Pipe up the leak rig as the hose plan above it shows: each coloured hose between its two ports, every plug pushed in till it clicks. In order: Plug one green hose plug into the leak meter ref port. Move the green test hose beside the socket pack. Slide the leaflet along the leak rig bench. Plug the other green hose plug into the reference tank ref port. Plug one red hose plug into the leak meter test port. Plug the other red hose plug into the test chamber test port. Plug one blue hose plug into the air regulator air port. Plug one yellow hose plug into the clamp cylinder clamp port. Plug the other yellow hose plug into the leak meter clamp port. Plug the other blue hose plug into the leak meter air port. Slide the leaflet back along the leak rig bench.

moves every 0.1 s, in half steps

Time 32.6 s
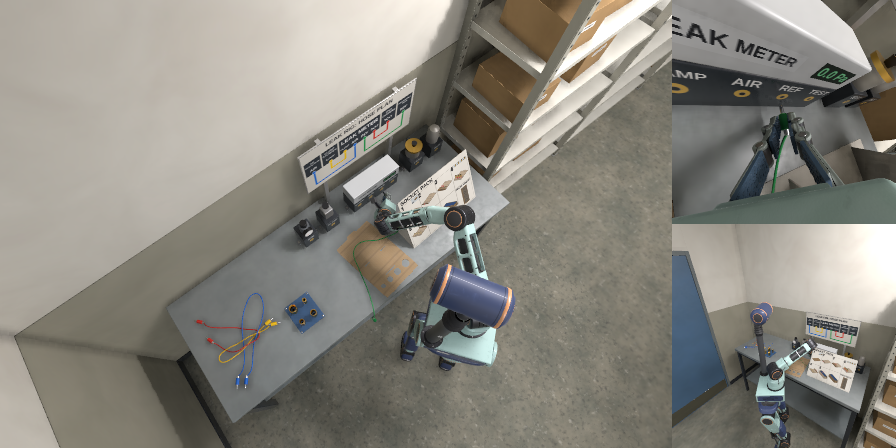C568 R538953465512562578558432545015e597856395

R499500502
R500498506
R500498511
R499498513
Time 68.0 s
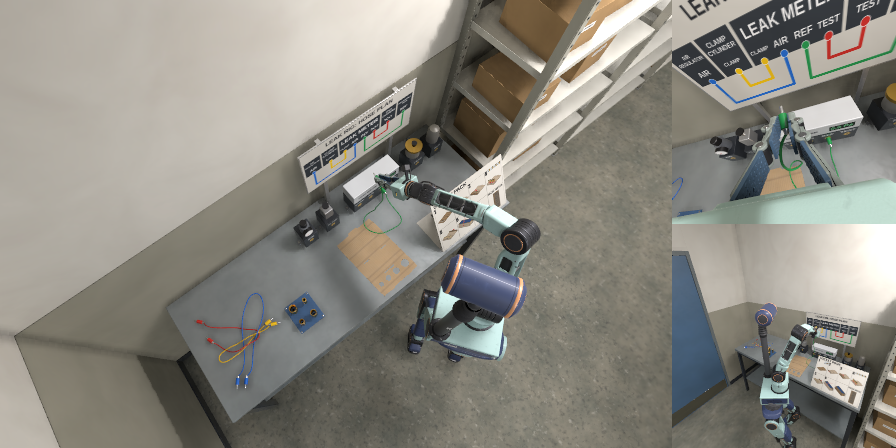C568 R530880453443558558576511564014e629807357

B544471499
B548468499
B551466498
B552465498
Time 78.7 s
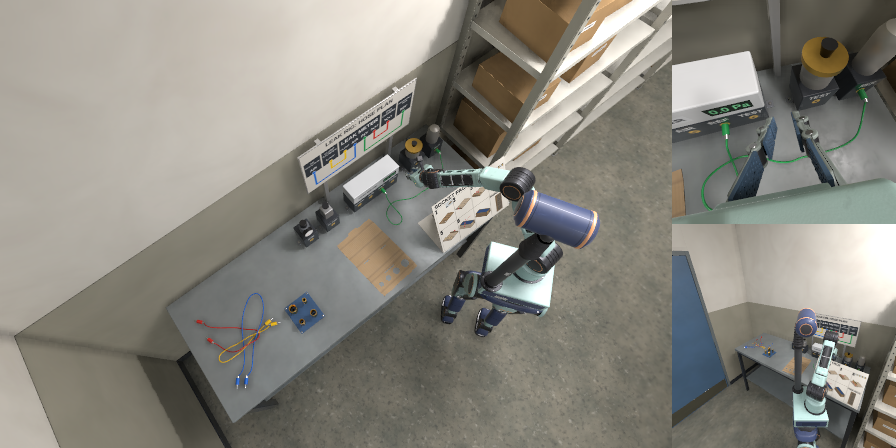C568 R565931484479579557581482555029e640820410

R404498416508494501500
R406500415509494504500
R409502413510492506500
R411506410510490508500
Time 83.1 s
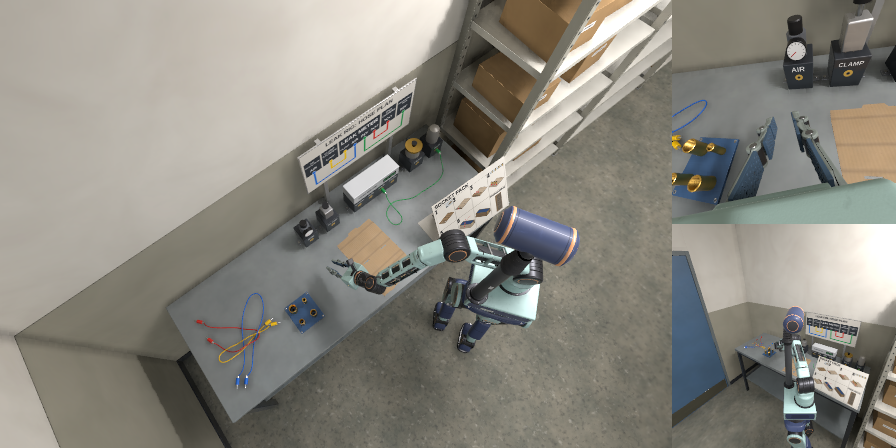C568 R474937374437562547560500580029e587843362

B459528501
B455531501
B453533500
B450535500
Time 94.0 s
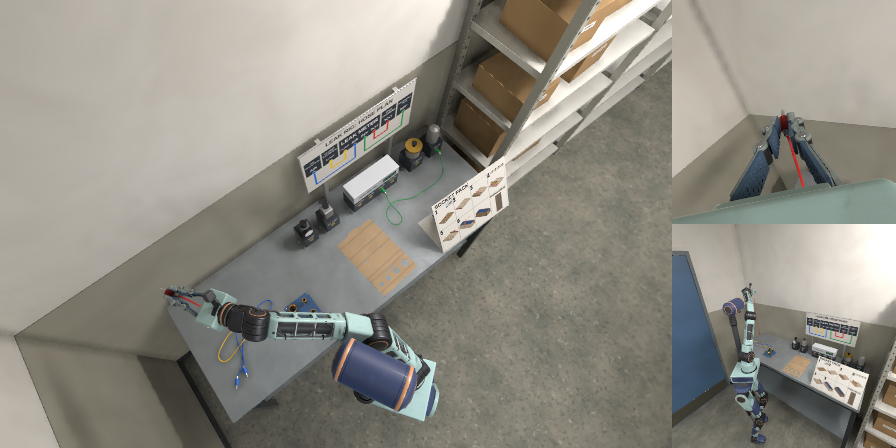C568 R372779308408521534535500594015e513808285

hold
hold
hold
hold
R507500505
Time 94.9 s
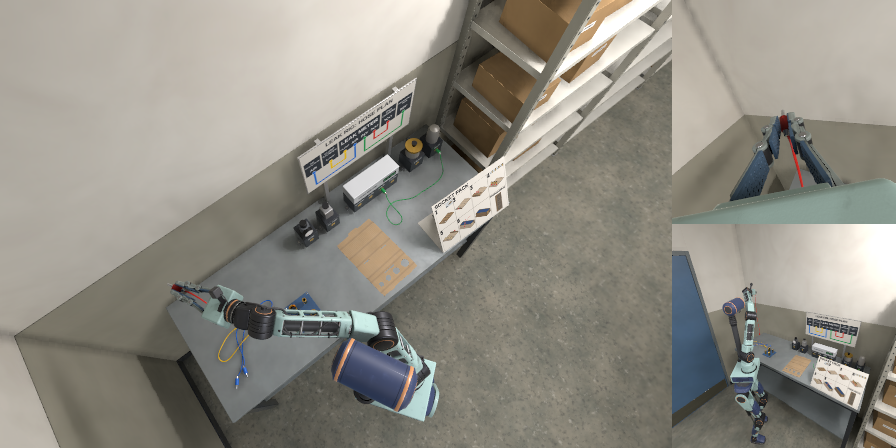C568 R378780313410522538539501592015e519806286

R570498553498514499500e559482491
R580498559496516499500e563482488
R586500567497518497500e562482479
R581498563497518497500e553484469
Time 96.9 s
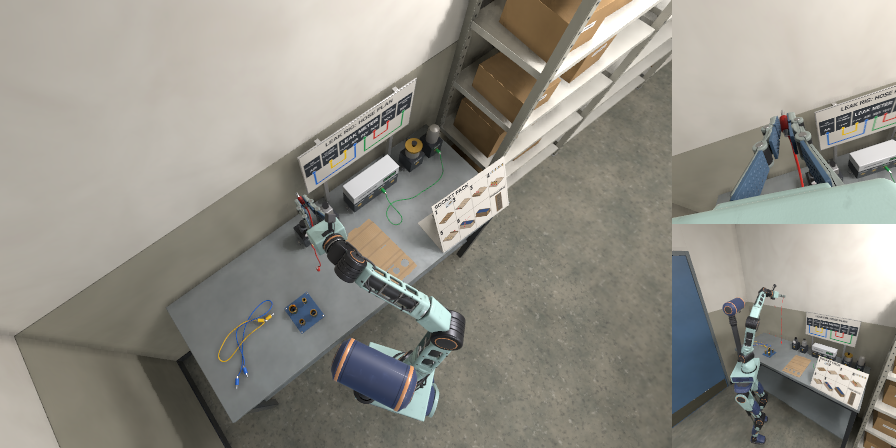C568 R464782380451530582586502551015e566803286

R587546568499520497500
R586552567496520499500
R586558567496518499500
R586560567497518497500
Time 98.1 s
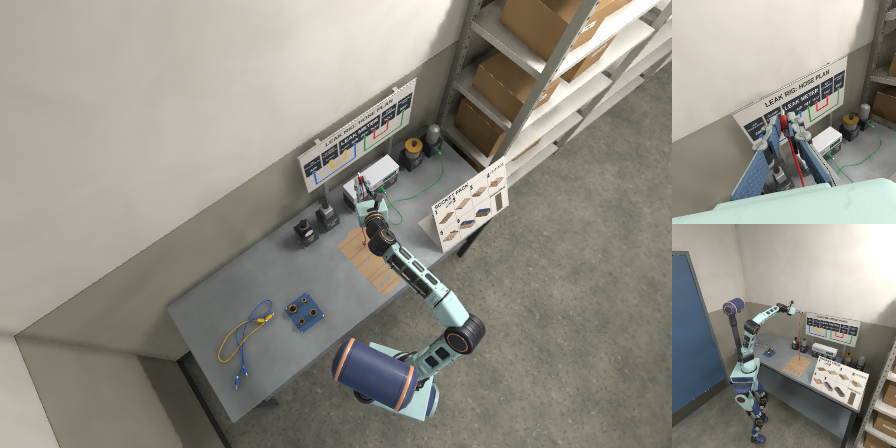C568 R506817414480534592598500521015e577806283

R500532500
R500530500
R511534498
R528542494
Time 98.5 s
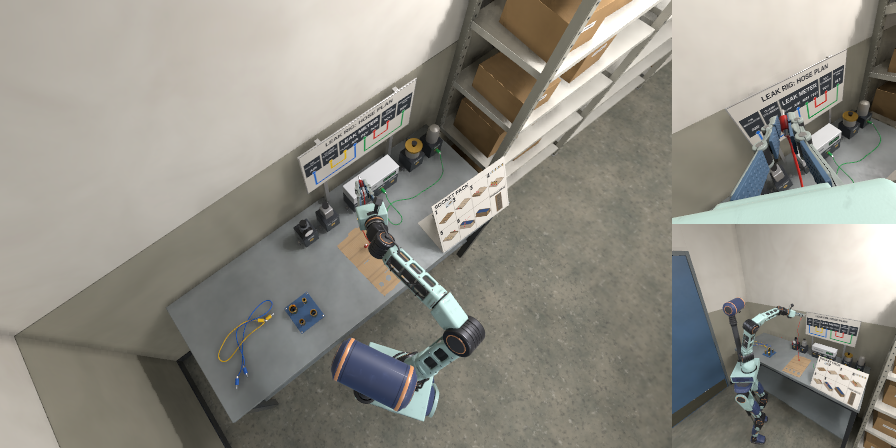C568 R508825414481534592598500520015e577806281

R543562495498500499500
R552584499497502497500e523506485
R551602507496504494500
R544612519493504491500
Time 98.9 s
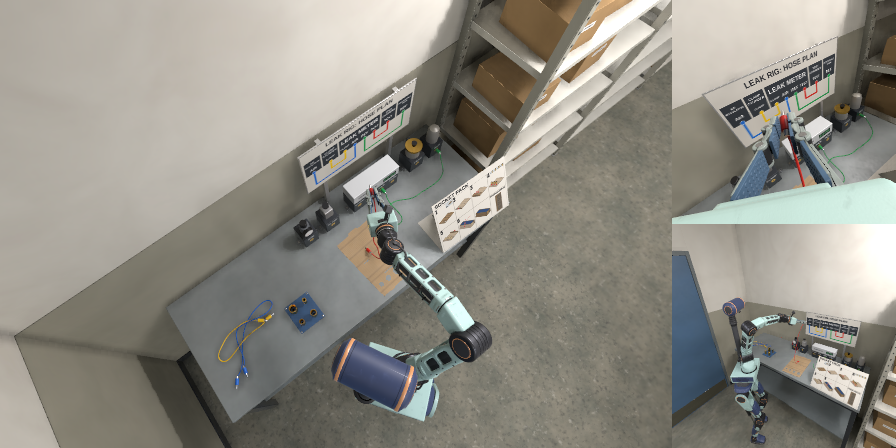C568 R518842414483536592598498519015e580806278

R529616530492504488500e480500540
R518614543491506484500e488514570
R510614551490504481500e501530592
R506614558491502479500
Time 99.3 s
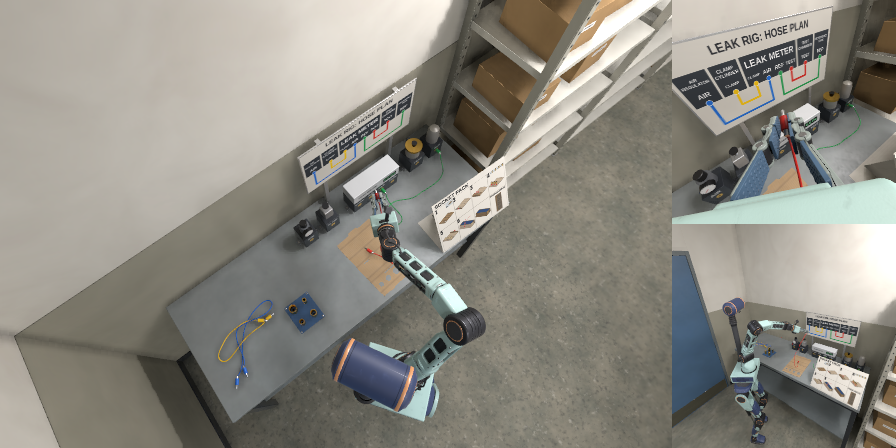C568 R523867423490543590598488516015e579809292

R508612557492498477500
R511612554494492476500
R521610551498486478500
R531612548500482477500e542578570
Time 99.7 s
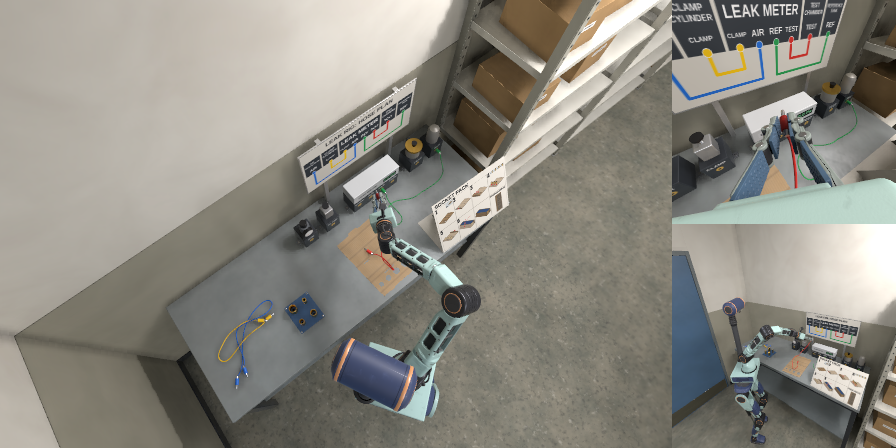C568 R526891435493548588593472522015e582822312

R537612544501478475500e552586561
R539610543504478474500
R542608542504478472500
R542608542505478470500
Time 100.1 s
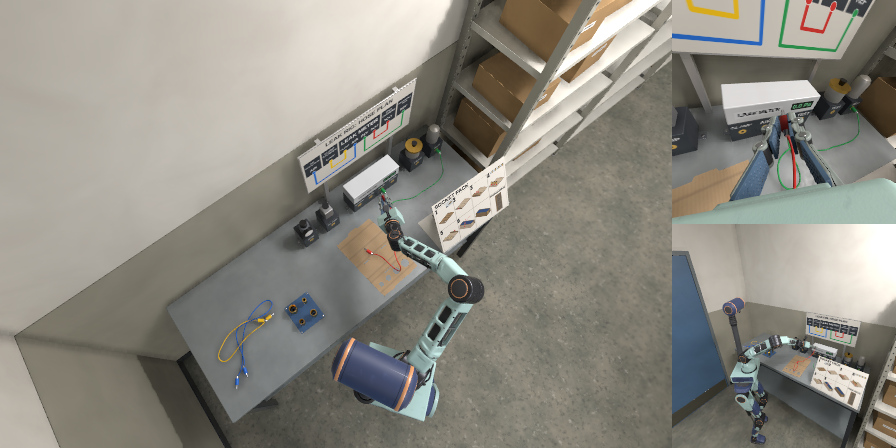C568 R534916444489548587581454536015e591840324

R541602539506480472500
R536590533509482478500
R532580529510484480500e543602517
R529568526510486485500e556624505
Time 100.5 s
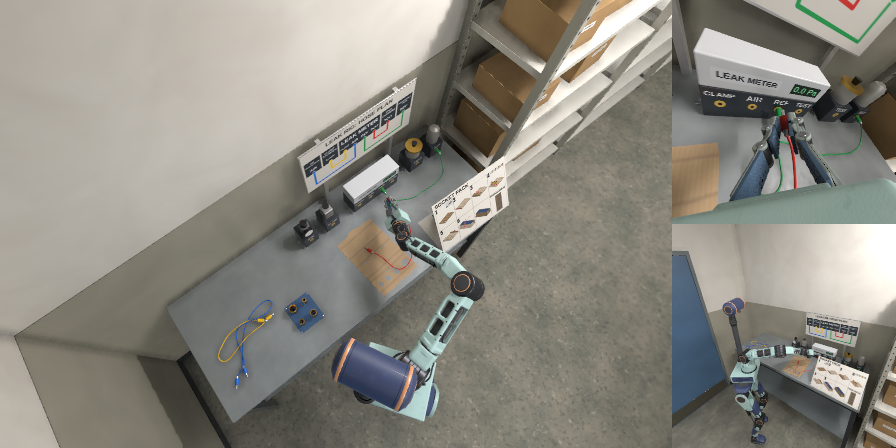C568 R541936451484546587566439544015e599860330

R524550520508490490500e557624492
R518534514507494494500e544606487
R512518507505496498500e526568489
R505506504503498499500
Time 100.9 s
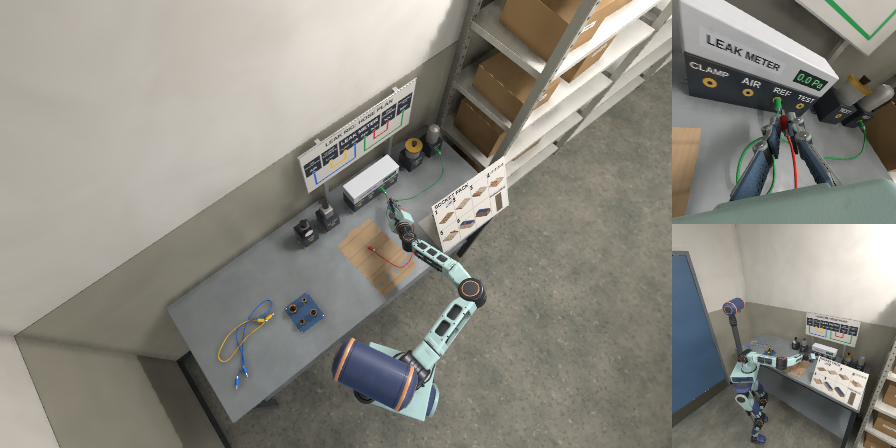C568 R545945455482543588560434545015e607881328

hold
R500500500
hold
hold
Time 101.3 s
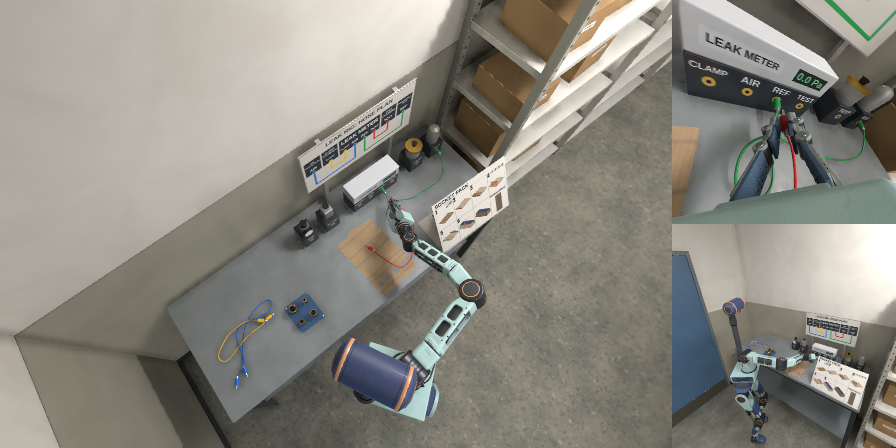C568 R545945455482543588559433545015e608881328

hold
R499496502494508498500
R501494503487516495500
R504492506479522492500
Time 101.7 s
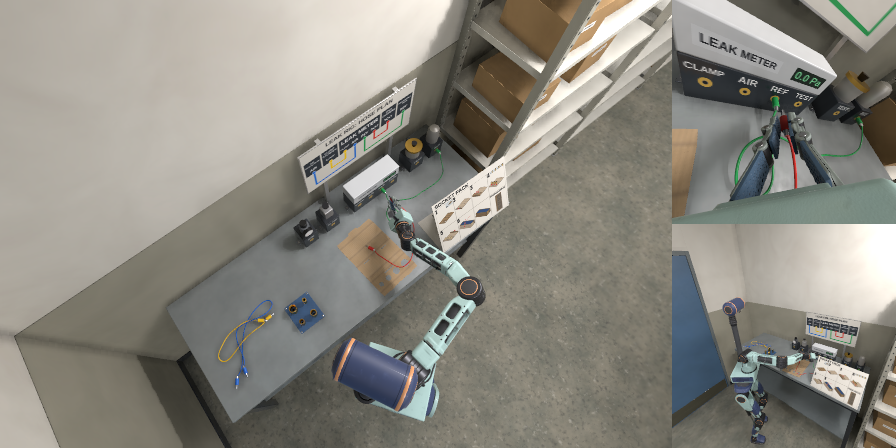C568 R545944455485545588561434544015e604876330

R510492508476522489500
R520496514478512489500
R533500521484502492500
R551504528491490495500
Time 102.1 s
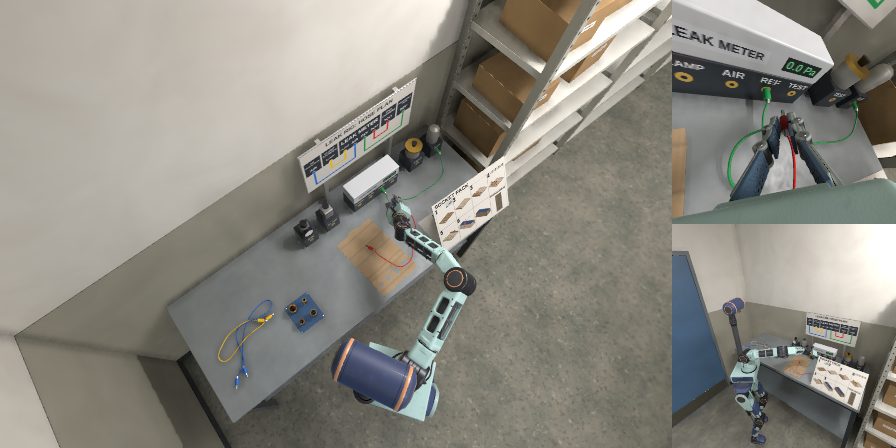C568 R550943458499560580561437548015e592862335

R559510531498482499500
R551512530507482503500
R530516529515486506500
R493518529522490511500
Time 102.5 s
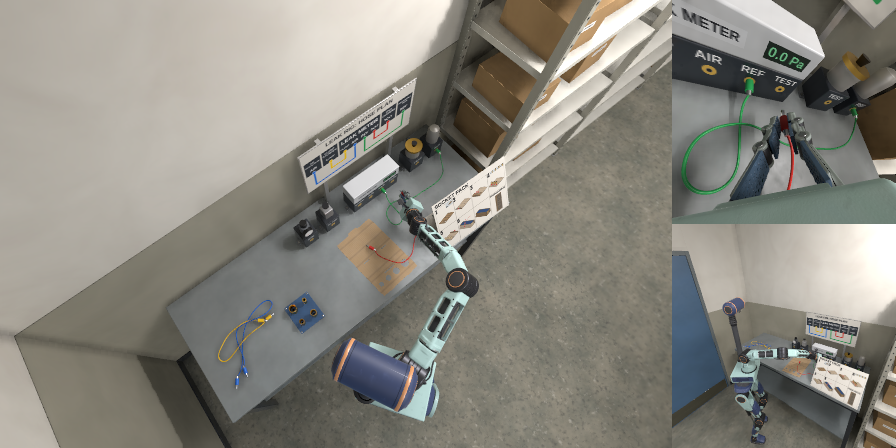C568 R559945464490558581555436553015e596867334

R469520535525494514500
R471526542521498512500
R483532545514500508500
R493528536509500505500
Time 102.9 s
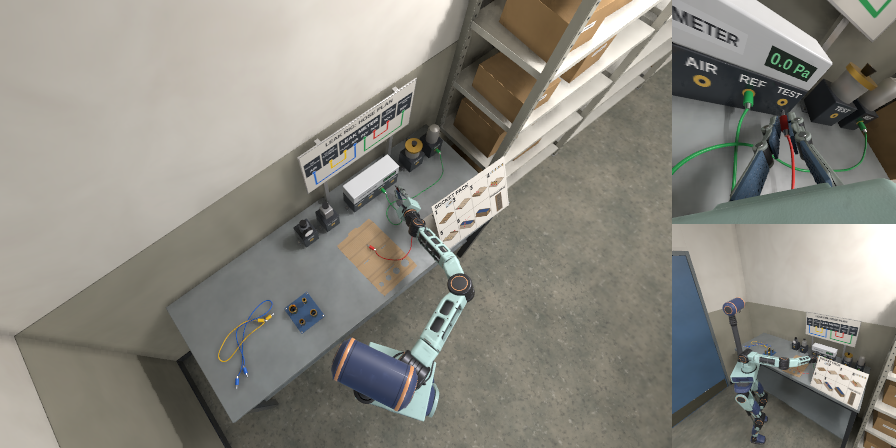C568 R555952473482544588559433546015e599890336

R500520523
R502510511e493522502
hold
hold
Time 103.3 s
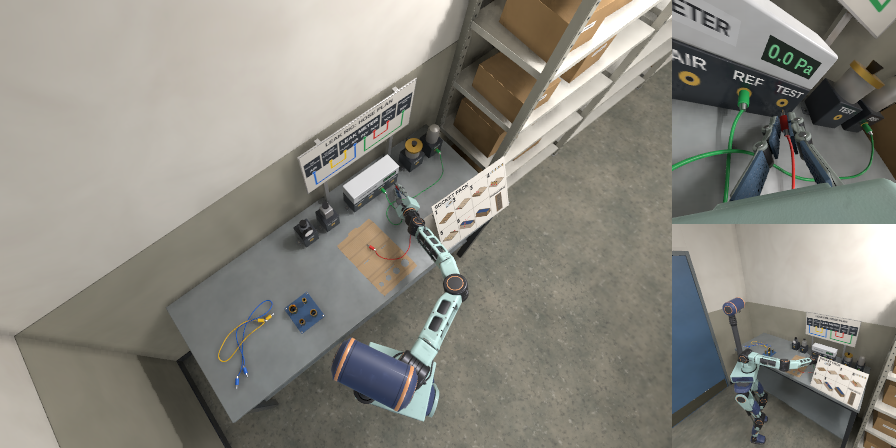C568 R555955477481543588560433545015e596895337

hold
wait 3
R497498501
R496496505
R495494509
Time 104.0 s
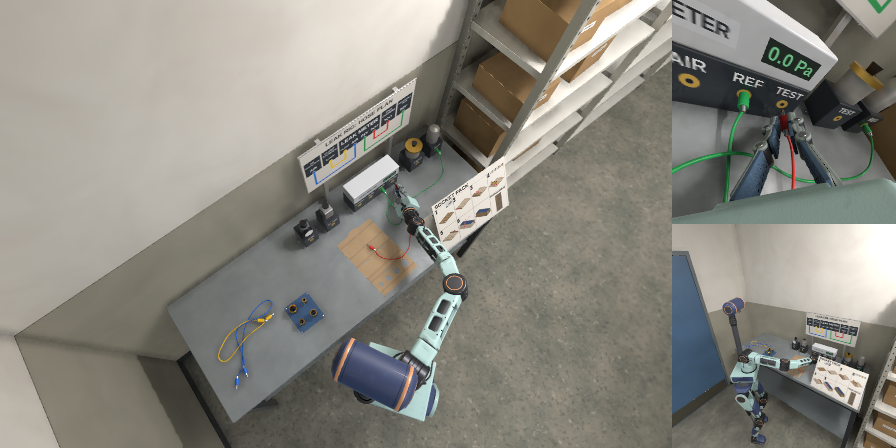C568 R554954477482543589560433545015e596895337

R493496508
R493498508
R495498509502502501500
R495500509
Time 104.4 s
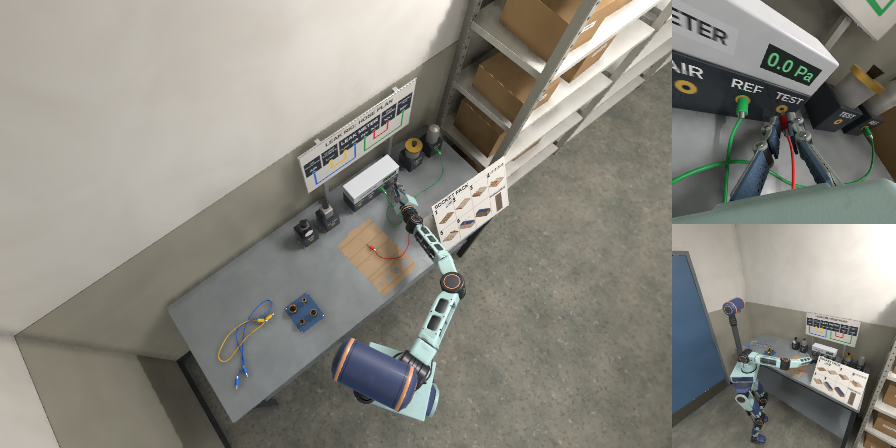C568 R553954479482542589560433544015e594895339

R493500508
R493500508
R495500509
R494500510
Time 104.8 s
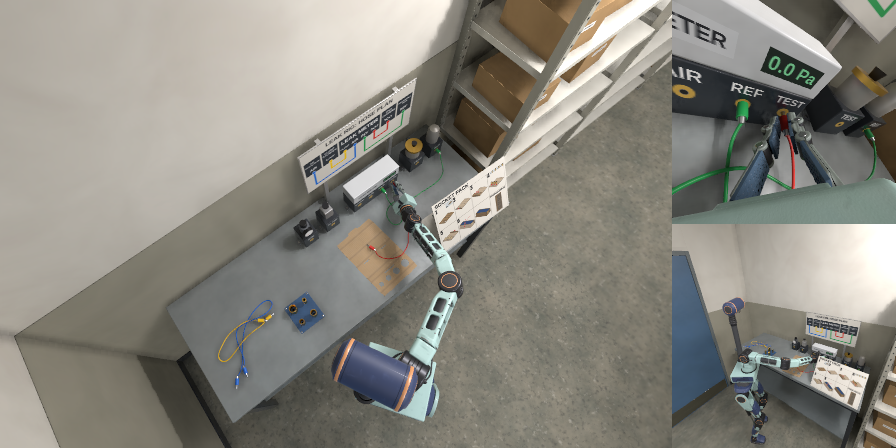C568 R551954480482542589560433544015e592895340

R491500512
R491500512
R491500512
R490500515
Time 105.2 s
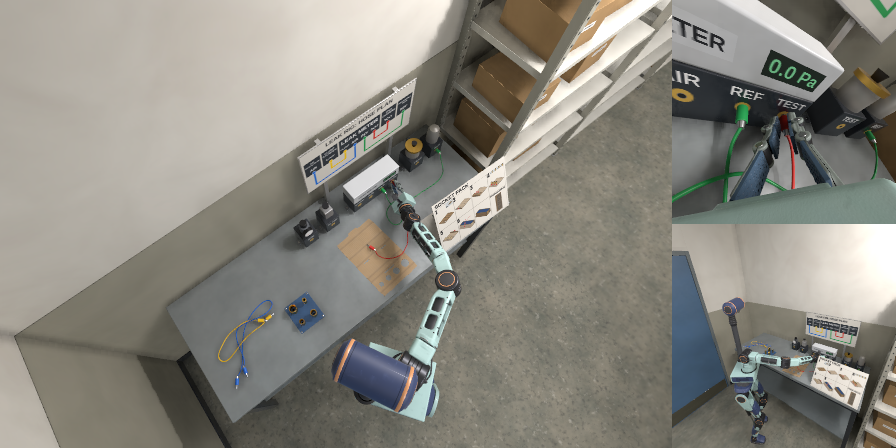C568 R550953482482542589560433544015e589895341

R489500517
R486500518
R487500516
R499502502
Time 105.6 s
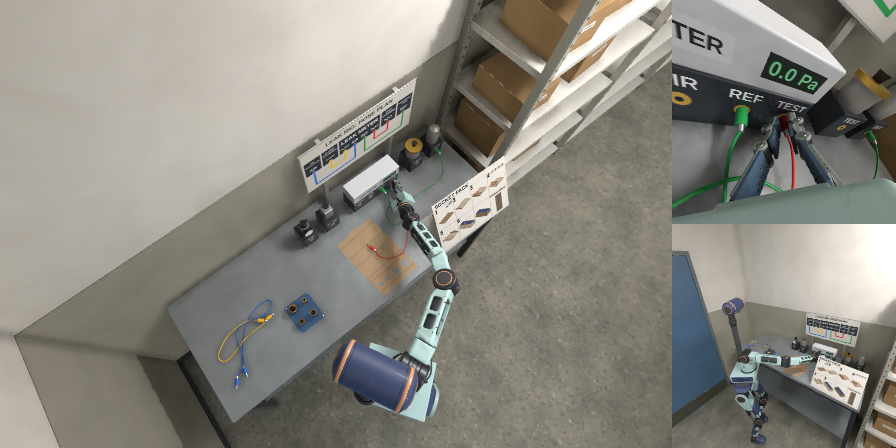C568 R550954483483543589560433544015e587894342

hold
hold
hold
hold
hold
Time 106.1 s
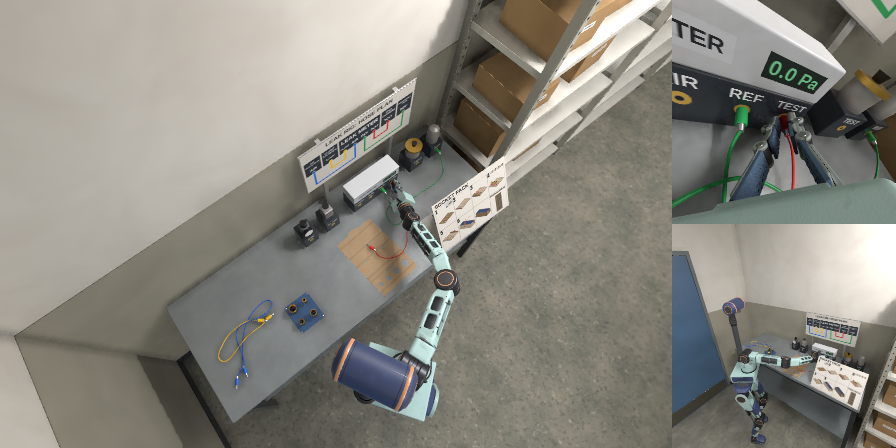C568 R550954483482542589560433544015e588895342

R501500498
R501500496
hold
hold
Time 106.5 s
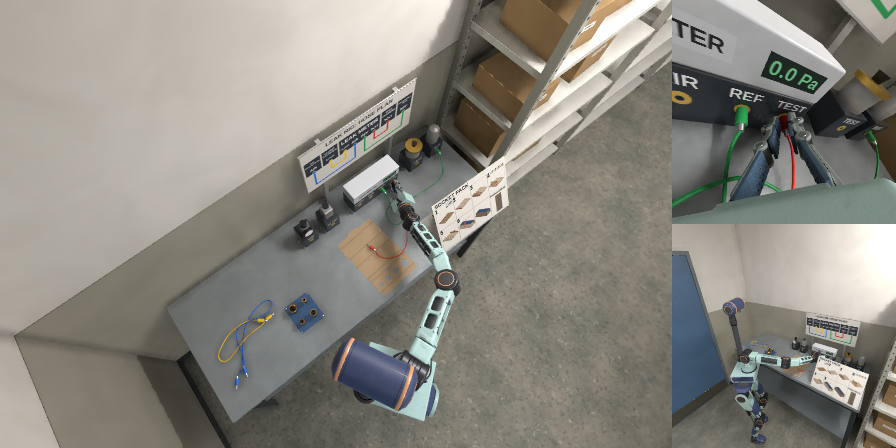C568 R550954483482542589560433543015e589896342

R500498500
hold
hold
hold
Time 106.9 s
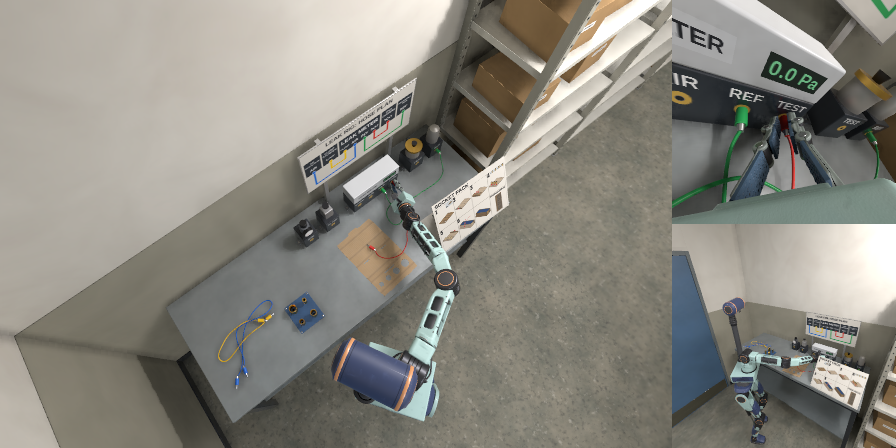C568 R550954483482542589560433544015e588895342

R501498498500500500514
hold
hold
hold
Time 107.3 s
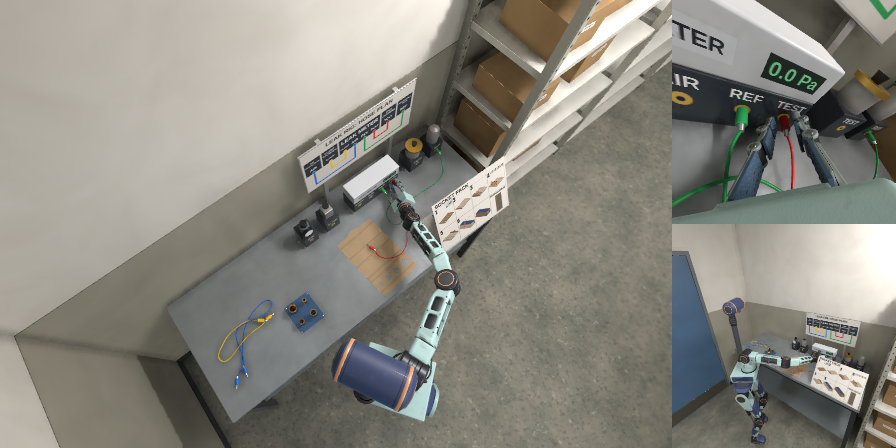C568 R550953483482542589560433544029e589895342

R501496492
R506482472
R512462453498500499500
R518440443496500499500
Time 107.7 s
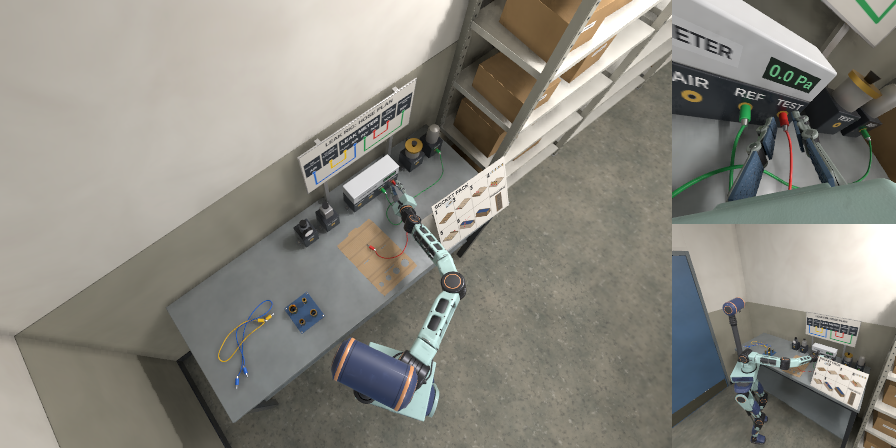C568 R551949477483542589560433544029e596892338

R517430438491498496500
R515436444482498495500
R506452446476498495500
R487474435473496498500
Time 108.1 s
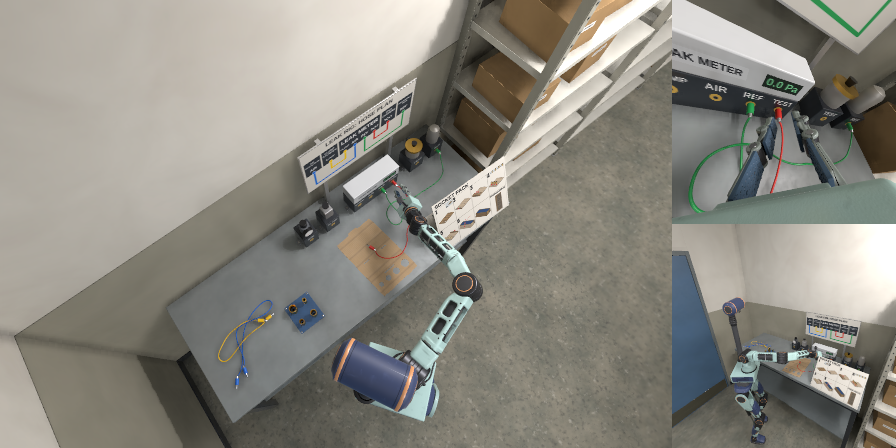C568 R554936464483552584558437551029e600867332

R471494420471494502500
R457510406473492504500
R447522398473492504500
R443530392472492506500e478442479
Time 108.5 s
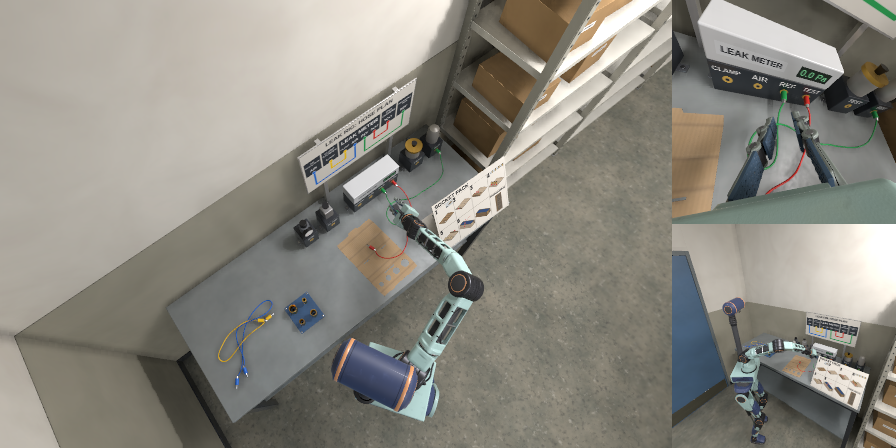C568 R547936448478565573557448564029e592845327

R441528392471494508500e505470476
R446528389468496511500e527494474
R450524386463498512500e540510475
R454520390463500513500e547522478
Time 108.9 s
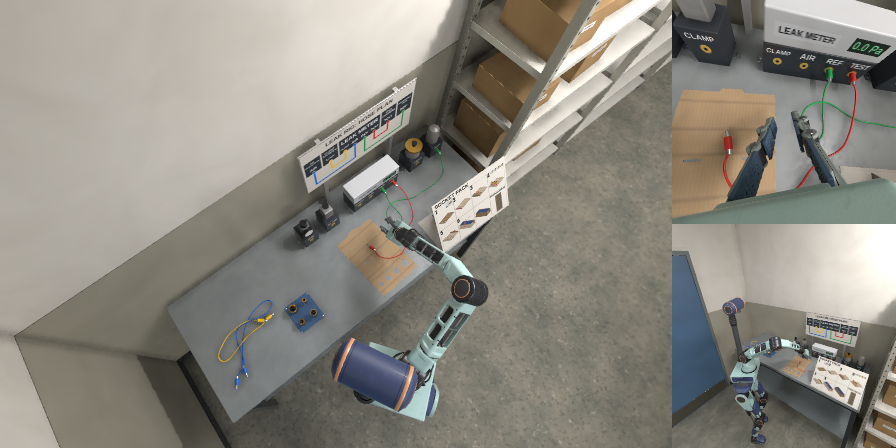C568 R534943421471579554558470576029e595840321

R461516401464500516500e546526481
R467512419468500516500e540528485
R473508436475502514500
R481504456482502512500
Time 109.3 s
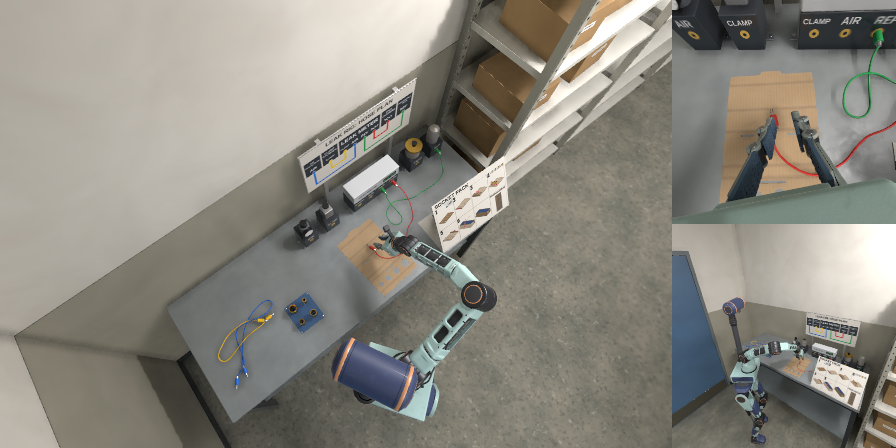C568 R527945403463585536561493579029e602844318

R489502474488500508500
R495502490
hold
R498500499
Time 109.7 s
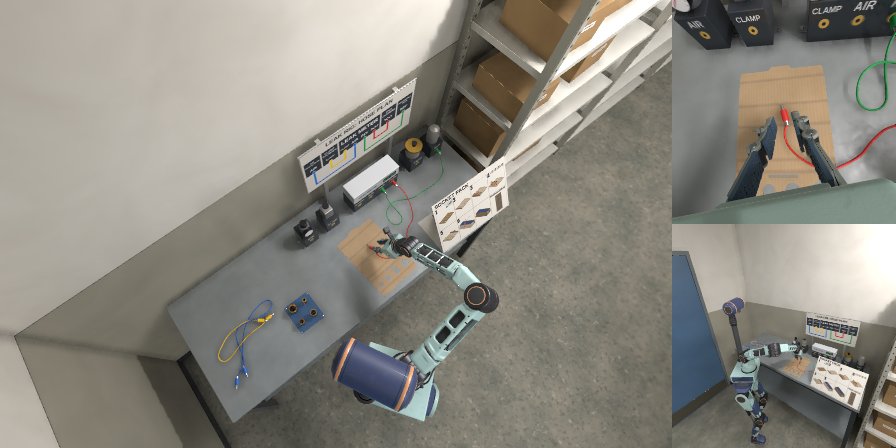C568 R526945400460586532561499579029e604846317

hold
hold
R494518504500498500500
R488538508500496500500
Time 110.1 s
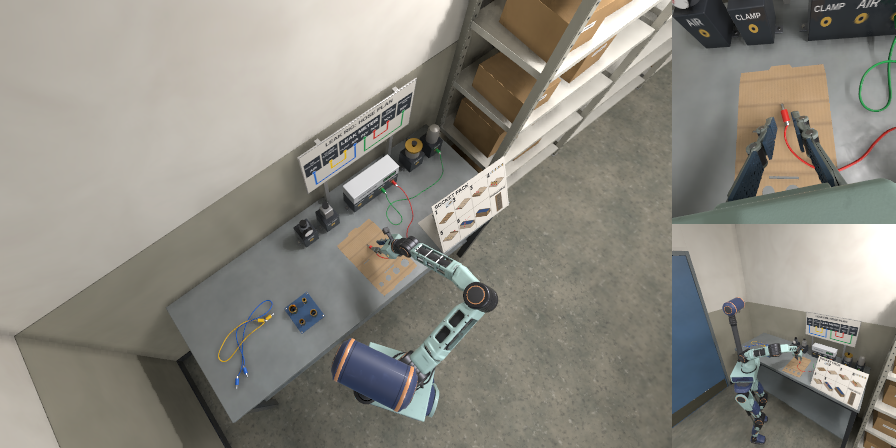C568 R525948400459586531560500580029e604847318

R485548511500496500500
R485550511500496500500
R488546508
R491540507
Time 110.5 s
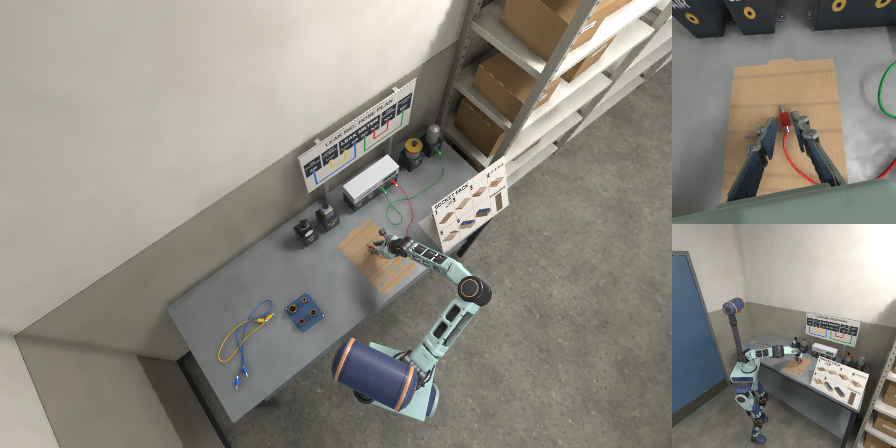C568 R522959403458586530558500581029e602853324

R494528504
R497520501e502516507
R500510500e506514502
Re502504501
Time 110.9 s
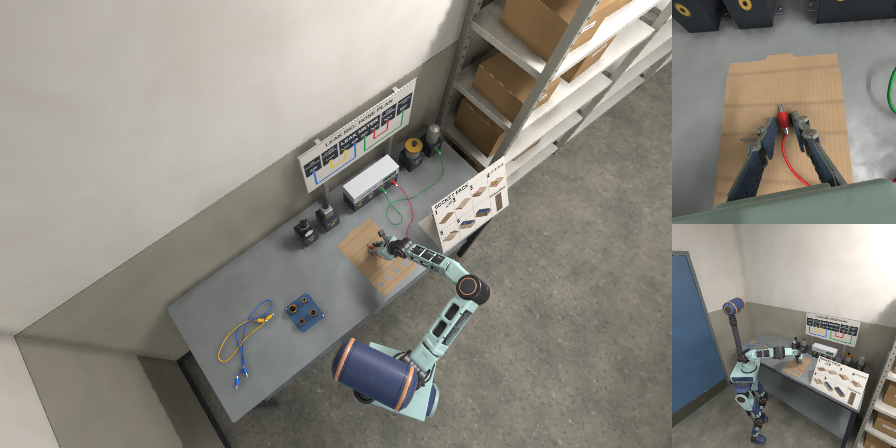C568 R521962403459586530558500581029e601857326

hold
R500500500
R500500500500498500471
hold
hold
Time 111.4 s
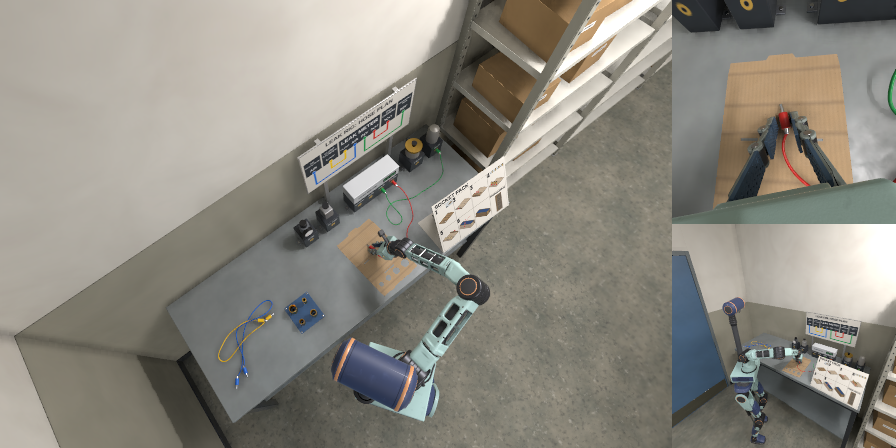C568 R521962403458586530558500582025e602857326

hold
hold
hold
hold
hold
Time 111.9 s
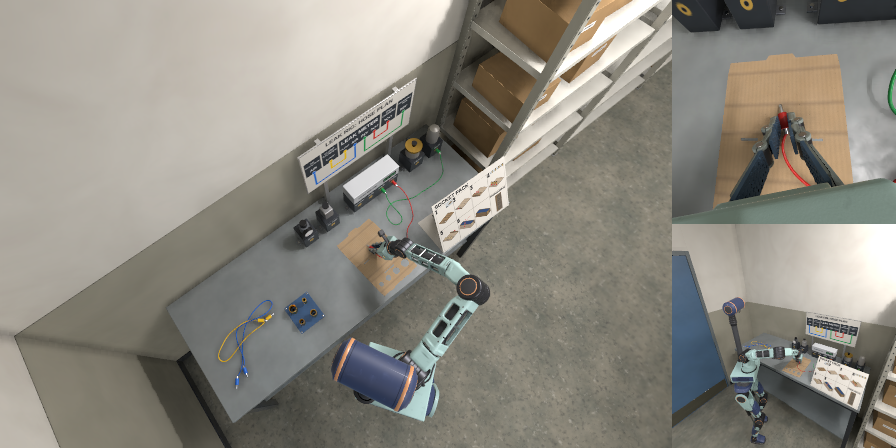C568 R521962403458586530558500582015e602857326

R499472502
R500442506501502503500
R494416521503506508500
R486400542508512514500
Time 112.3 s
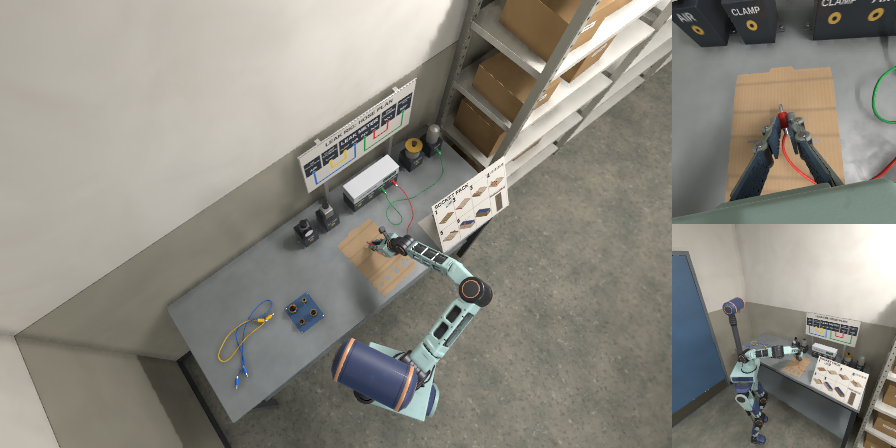C568 R521951405457584532560500580015e603853323

R483396562512516520500
R478400573515520523500
R476402579515522523500
R474400578512522518500e476478506
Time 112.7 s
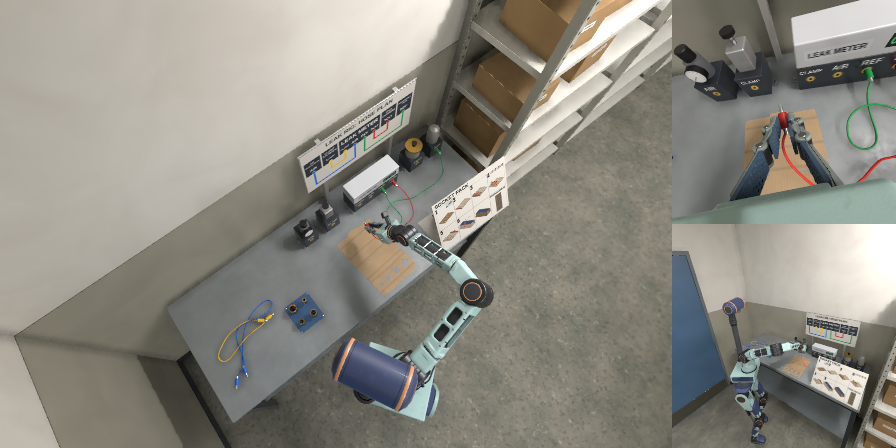C568 R516929420450574546570503571015e601848322

R479404578510522513500e465470508
R486410574508522507500e455462511
R496426567506518502500e454468512
R506446558503516499500e458476514
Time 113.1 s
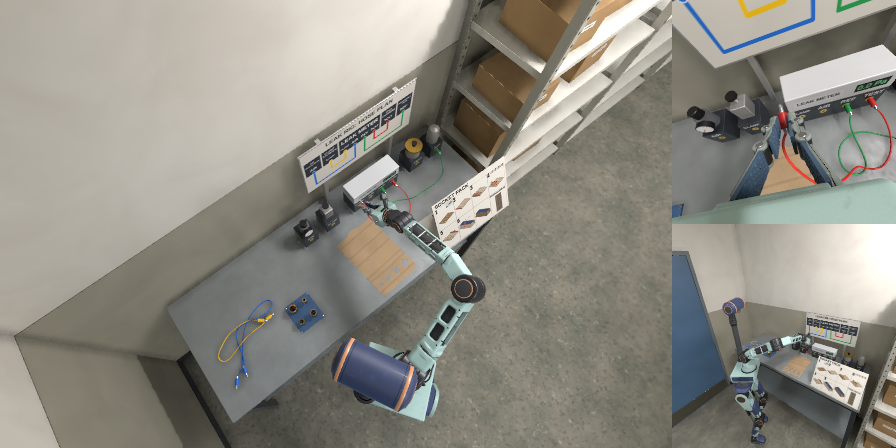C568 R513911434453568556579504561015e593842325

R511464545501512496500e468486511
R510478530500508496500e477492508
Re488496504
hold
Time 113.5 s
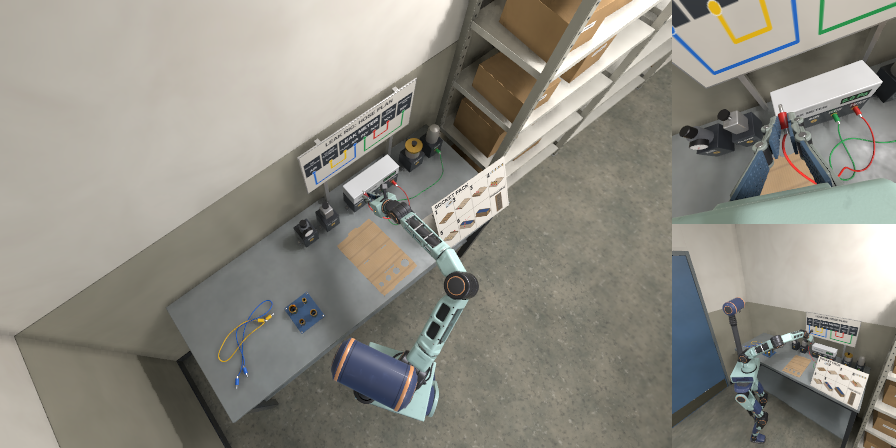C568 R515904443459569559584502555015e588840327

R500500500
hold
hold
B504497500
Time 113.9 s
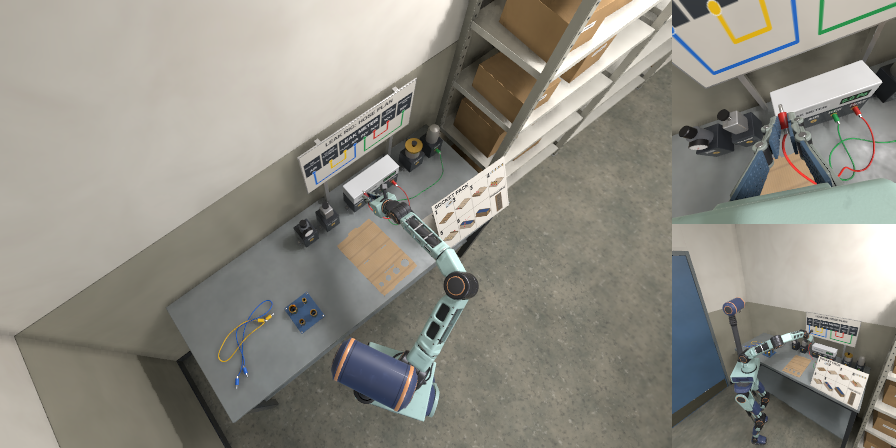C568 R515904443459569560584502555015e588840327

B512492500
B521486500
R504502501500500500500 B529480499
B535476499
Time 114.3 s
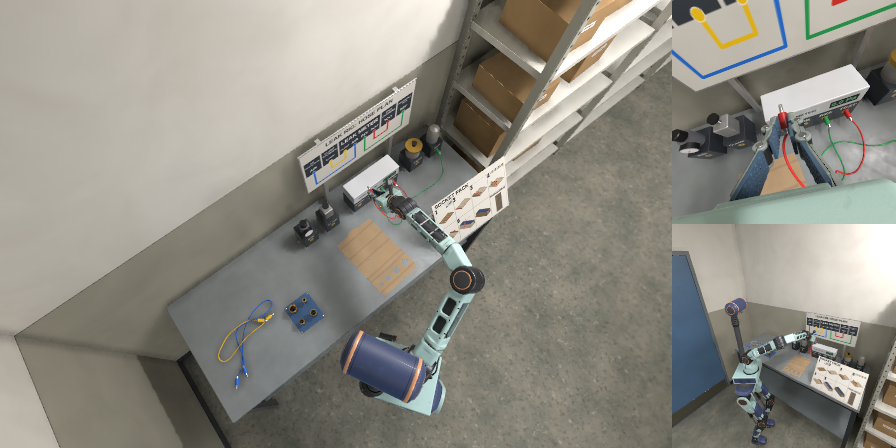C568 R522904449460569560584502554015e595840332

B541472499
B546468499
R501502503 B550466499
B552464499
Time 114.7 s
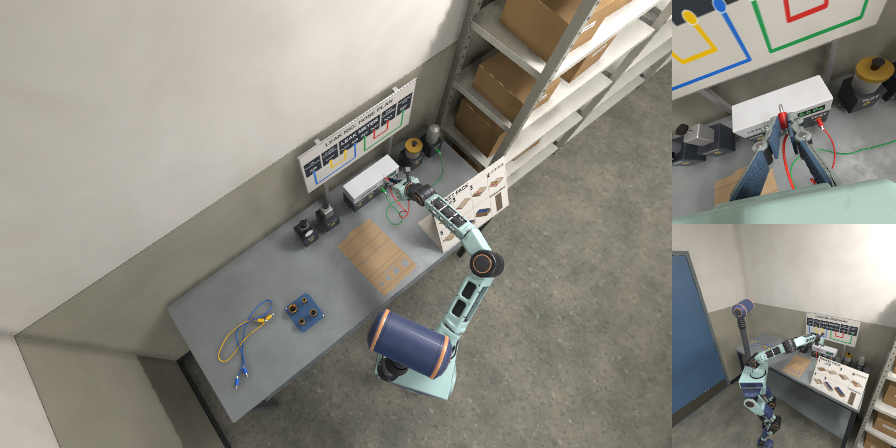C568 R542904463460569560584502554015e614840347

B552464499
B550465499
B548467499
B545469499
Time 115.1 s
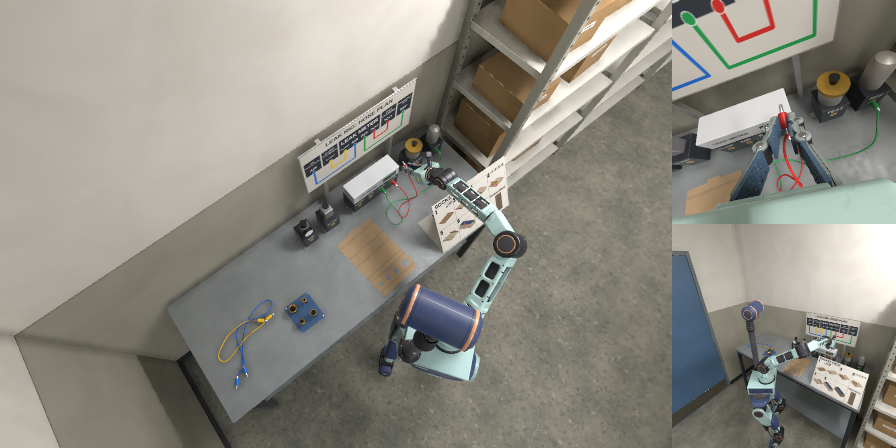C568 R564904480460569560584502554015e636840363

B539473499
B533477499
B527482499
B519488500
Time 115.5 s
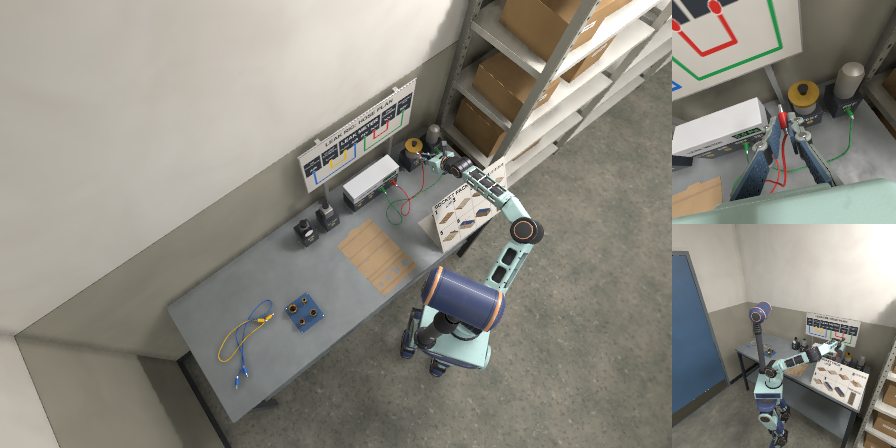C568 R579904492460569560584502554015e650840374

B510493500
hold
hold
hold
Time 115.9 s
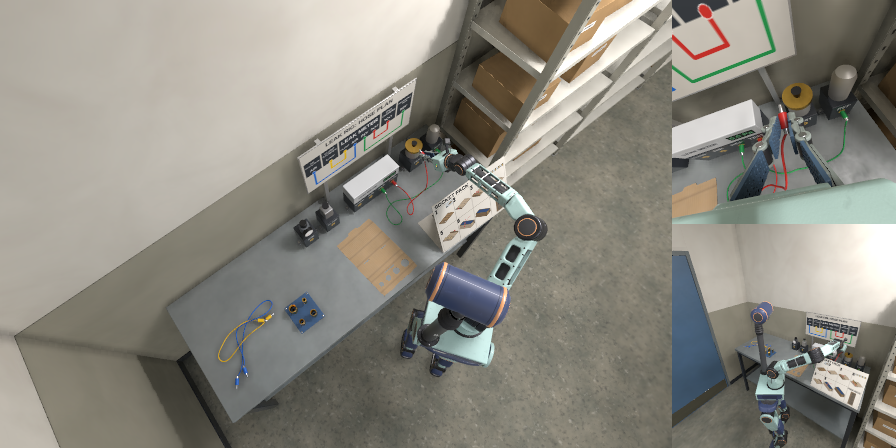C568 R581904493460569560584502554015e653840376

hold
hold
hold
hold
